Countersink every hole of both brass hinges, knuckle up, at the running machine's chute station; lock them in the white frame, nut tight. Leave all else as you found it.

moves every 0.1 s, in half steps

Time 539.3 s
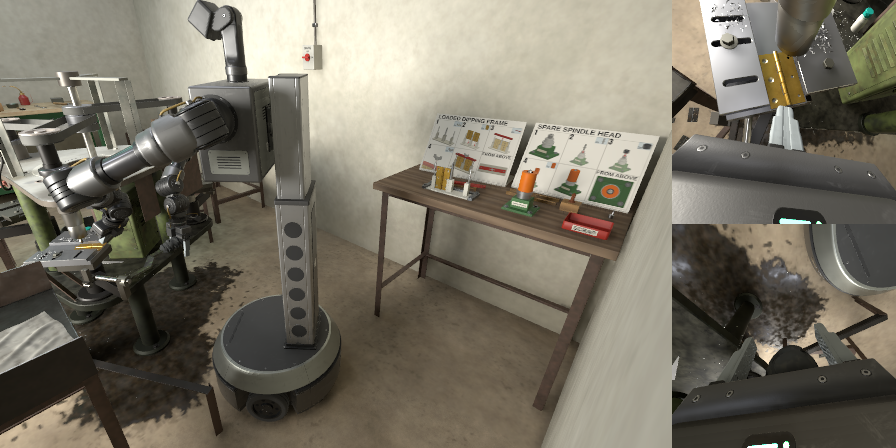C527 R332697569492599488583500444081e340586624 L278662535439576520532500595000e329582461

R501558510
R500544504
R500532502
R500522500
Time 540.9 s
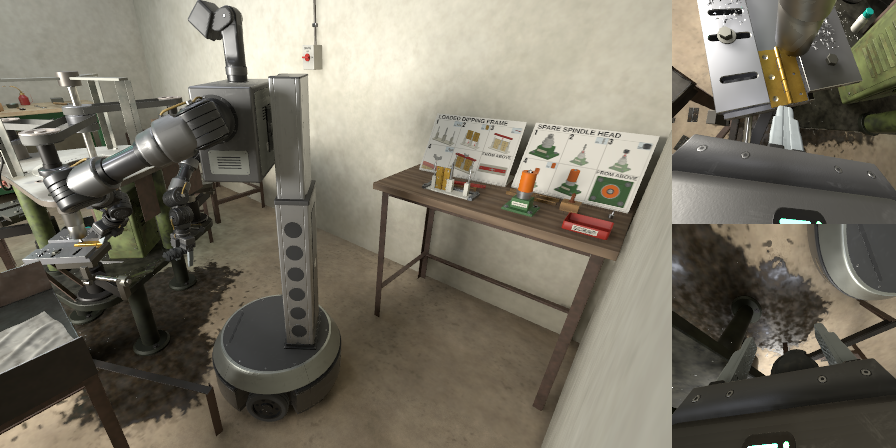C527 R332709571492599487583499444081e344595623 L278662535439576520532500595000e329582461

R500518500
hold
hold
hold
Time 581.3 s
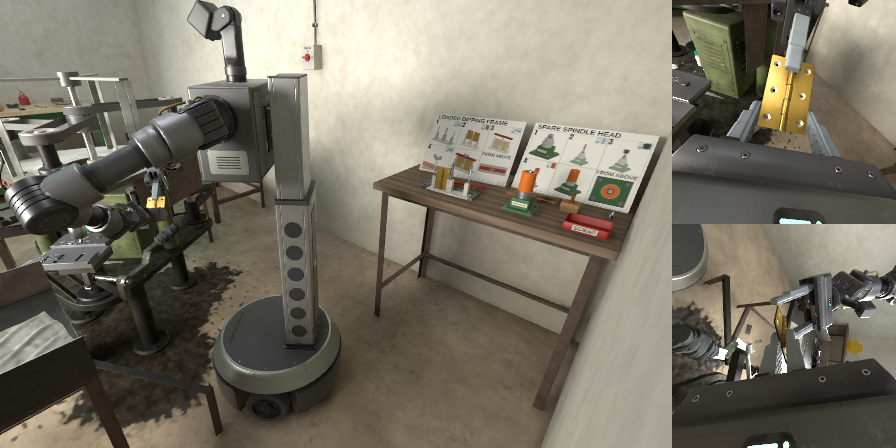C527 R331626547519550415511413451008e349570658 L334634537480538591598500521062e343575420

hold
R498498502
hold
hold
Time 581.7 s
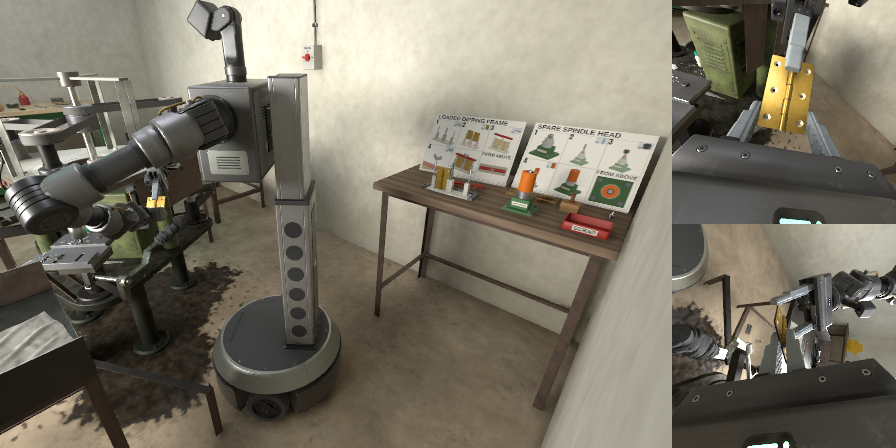C527 R331625547519550415511413451008e349570658 L334634537480537591598500521062e343575420

hold
hold
hold
hold
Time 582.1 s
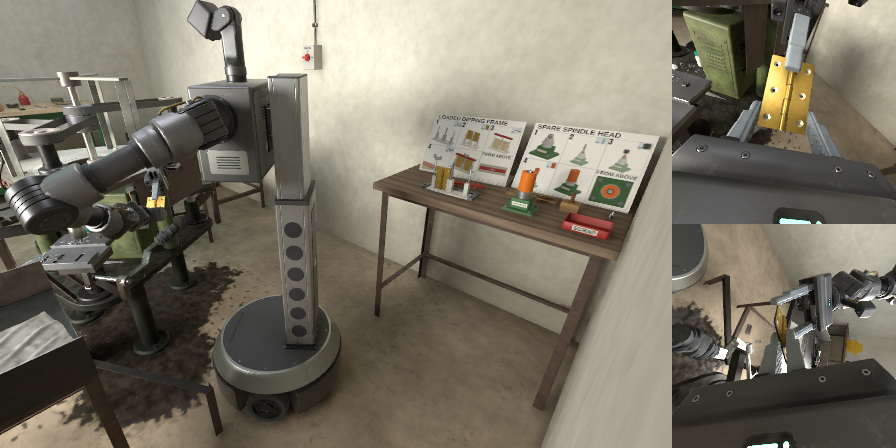C527 R331625547519550415511413451008e349570658 L334634537480537591598500521062e343575420

hold
hold
hold
hold
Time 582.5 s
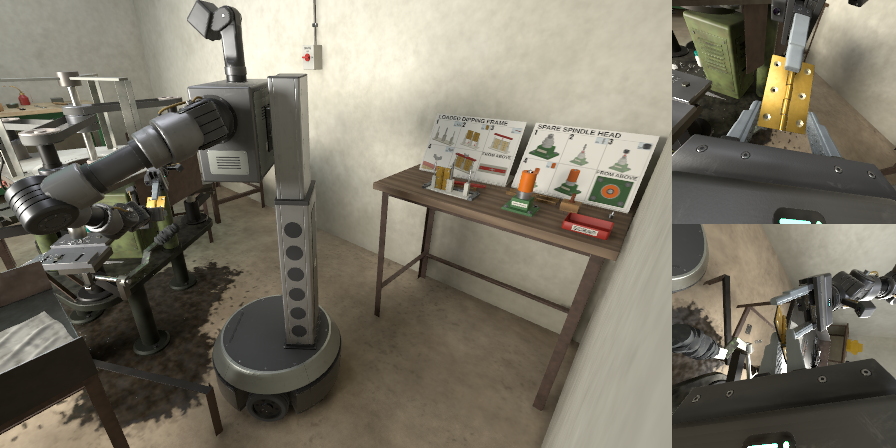C527 R331625547519550415511413451008e349570658 L334634537480537591598500521062e343576420

hold
hold
hold
L502500498500500500518
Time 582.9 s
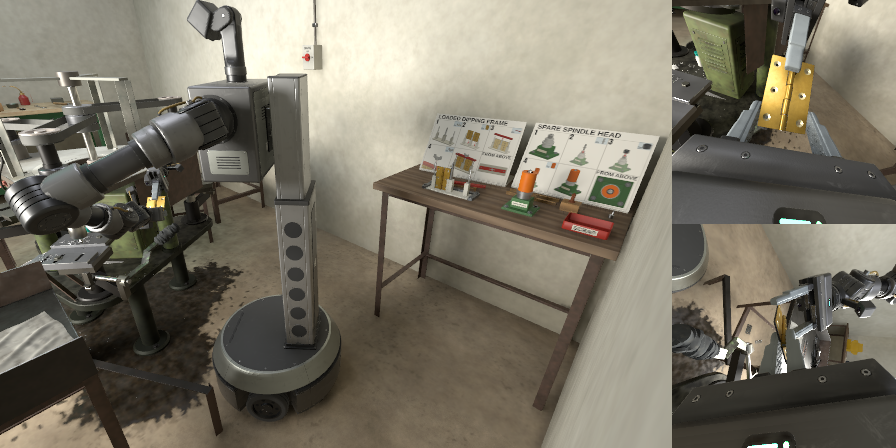C527 R331625547519550415511413451008e349570658 L334634537480537591598500521062e343576420

hold
hold
hold
hold
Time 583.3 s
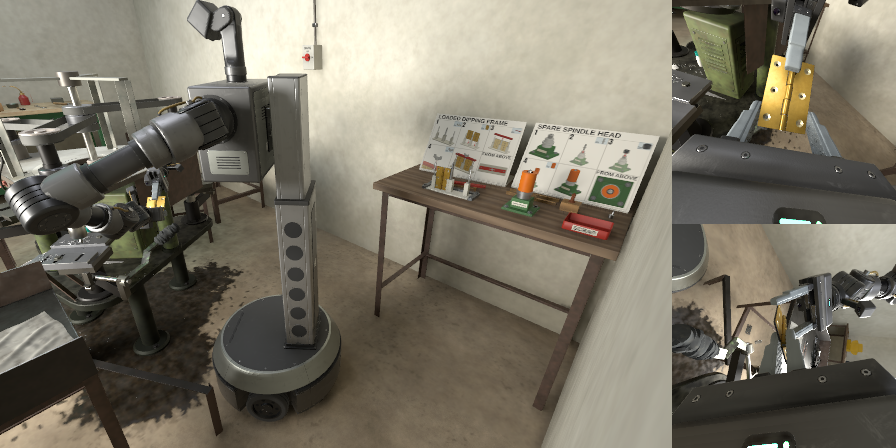C527 R331625547519550415511413451008e349570658 L334634537480537591598500521062e343576420

R500498502
L500500498
L503494486e514500483
L507486465e530494459
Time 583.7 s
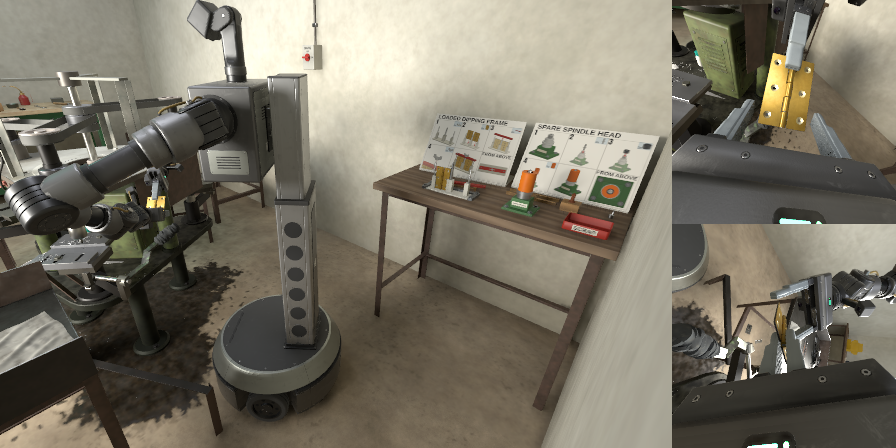C527 R331625547519550416512413451008e349570658 L334634536480537591598500521080e344575419

L508472439
R502498500 L506460419496500502500
R497488514 L494448412491498507500
R493478535 L477442412485496510500
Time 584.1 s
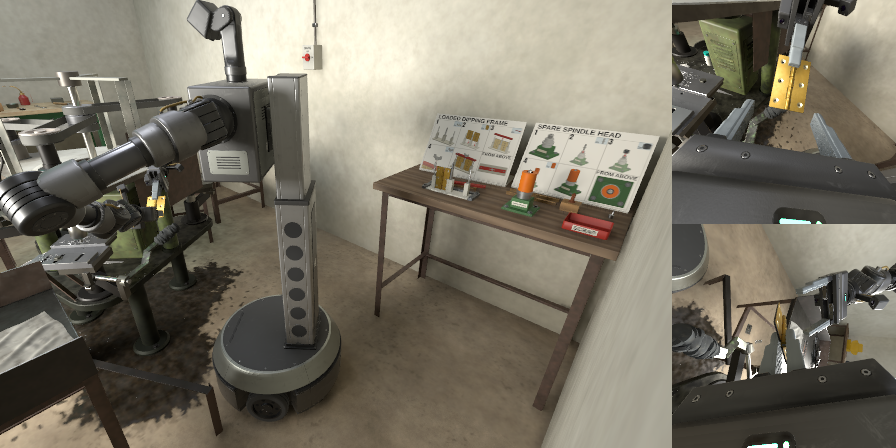C527 R331625548519550416512414451008e350569659 L334627521479540589598503522080e353567405

R492464547505492506500 L468436415483494510500
R496454547511484513500 L464434415481494510500
R503452534516476519500 L461434413481494512500e556418452
R508454521518472520500 L459434412479494512500e560424456
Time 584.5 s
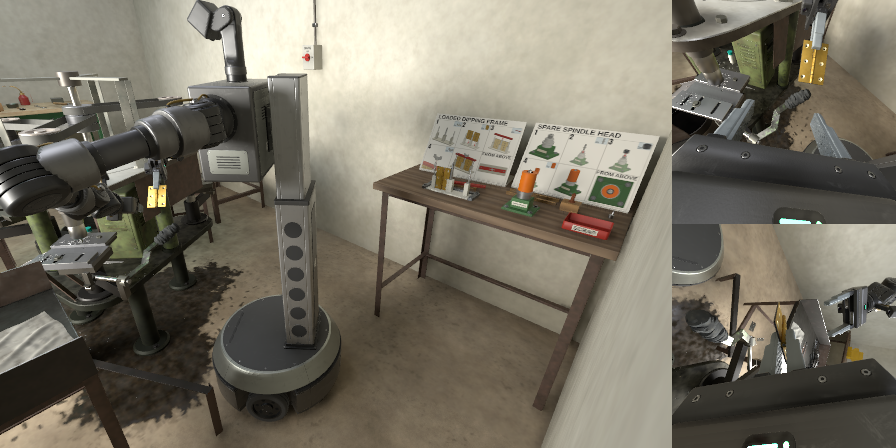C527 R330617557522557421522418447008e350560663 L328614504472548583596513525080e364551393

R509458513518468520500 L459434413479494512500
R507458511520468522500 L459434413479494512500
R507458511520468522500 L459432413479494512500
R507458511518470522500 L459432413481494512500
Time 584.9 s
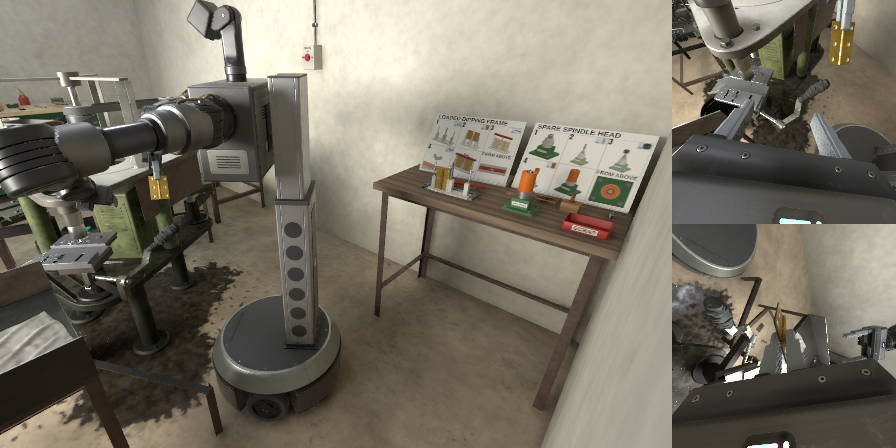C527 R332609559528570434545430445008e344546658 L320601487464557574593524526080e378541386

R507458513518470522500e483424469 L462434415481494512500
R507458513520470522500e483422469 L462438419481494510500
R505458514520468520500e484424463 L470450437485494508500
R505458514520468520500e488426463 L477464454488496505500
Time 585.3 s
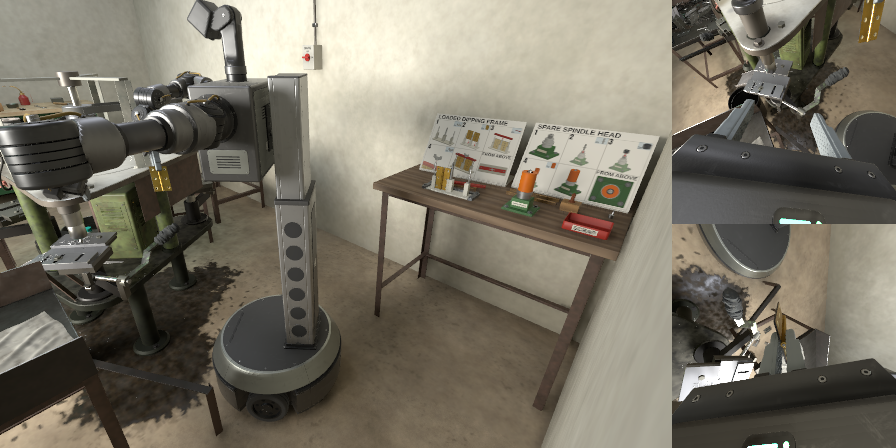C527 R333600562528582450566446448008e341531652 L314589471458562566590534527080e388537382

R505458514520470522500e495424464 L486482475
R505456514518470522500 L493492491496500502500
R503456514518470522500
R503456514518470520500
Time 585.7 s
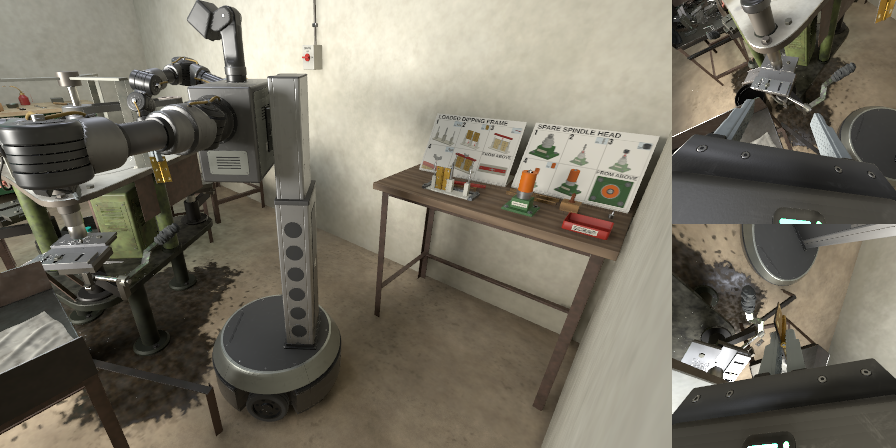C527 R334592565524591467583463458008e341517645 L312587468456563564590536526080e389537382

R503456514520470522500
R503456514520470522500
R503456512520468522500
R503456512520470520500
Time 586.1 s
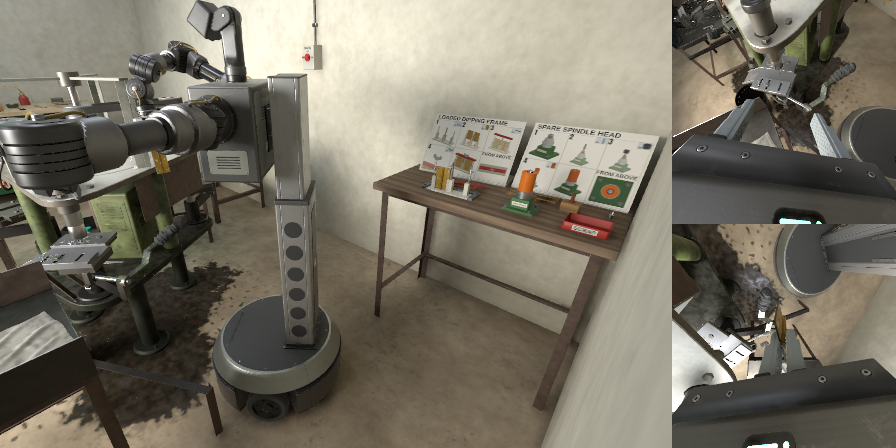C527 R334583567514598484595482473008e342503637 L312587468456563564590536526080e389537382

R501456512518470520500
R501458512518472520500e523438466
R501466510514478517500e525444469
R501474508511484511500e522454476
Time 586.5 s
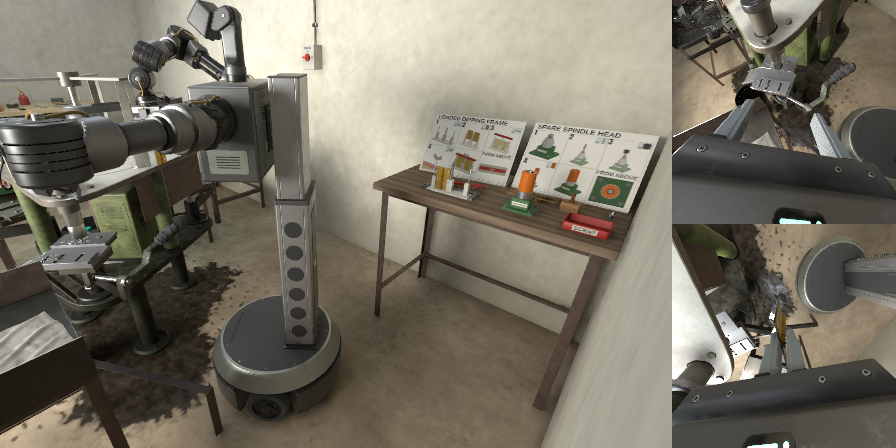C527 R334576570502600498600498491008e347491630 L312587468456563564590536526080e389537382

R500486504505492506500e515474489
R500494502502496502500
hold
hold
